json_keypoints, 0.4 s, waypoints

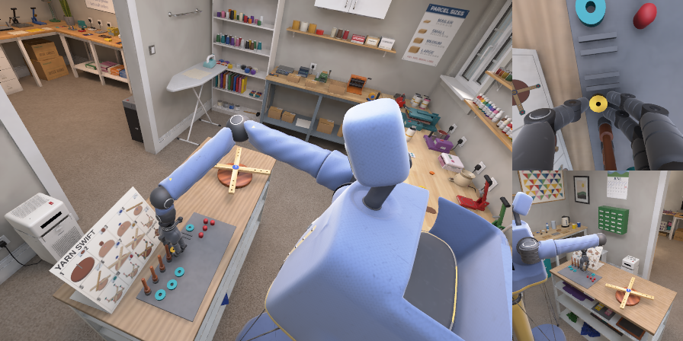R 667 161 31, -1 0 -100, -99 -17 1, 26, tips 0 -26 177, 15 24 178, -15 20 180. Base. Camera 89 475 1093, 40 -65 -65, -78 -61 13
{"arm": {"points": [669.0, 160.6, 151.3, 689.8, 164.8, 31.0, 644.8, 156.9, 31.6], "thumb": [0.0, -25.9, 177.0], "index": [15.2, 24.1, 178.1], "middle": [-15.2, 20.4, 179.7]}, "base": [0.0, 0.0, 0.000]}

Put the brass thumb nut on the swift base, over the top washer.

{"arm": {"points": [669.8, 160.8, 148.4, 681.3, 163.0, 28.3, 657.0, 158.7, 28.4], "thumb": [0.0, -4.6, 168.7], "index": [15.2, 8.4, 173.0], "middle": [-15.2, 1.5, 172.0]}}
